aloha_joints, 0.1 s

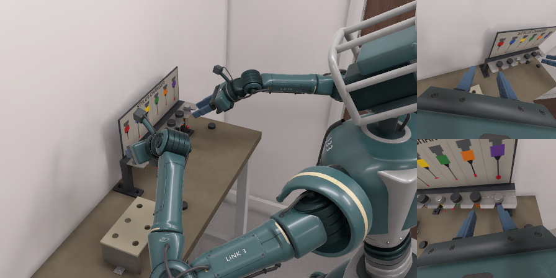R joints 72 39 -72 90 -126 46 27, 657 -125 152, 72 38 -59, 47 -88 0, 48. L joints 61 62 -43 120 -123 69 36, 540 246 260, 79 -23 -57, -27 -96 0, 48. Torso joints 393. Base. Camera -194 880 982, 51 -63 -59, -78 -63 1
[1.065, 1.088, -0.749, 2.102, -2.141, 1.197, 0.622, 0.44, 1.253, 0.684, -1.248, 1.564, -2.201, 0.806, 0.474, 0.43, 0.393, 0.000, 0.000, 0.000]

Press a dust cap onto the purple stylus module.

[1.066, 1.087, -0.749, 2.101, -2.141, 1.199, 0.622, 0.44, 1.182, 0.781, -1.266, 1.574, -2.228, 0.692, 0.472, 0.43, 0.393, 0.000, 0.000, 0.000]
